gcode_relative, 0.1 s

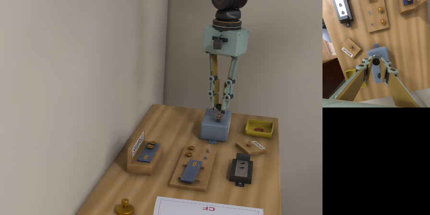R 512 -427 982, 0 0 -100, 93 -37 0, 24. Camera 417 1122 1507, 17 -92 -34, -98 -20 5

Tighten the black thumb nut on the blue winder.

G91 G1 X0.0 Y0.0 Z0.0 A0.0 B0.0 C-9.0 S14.7
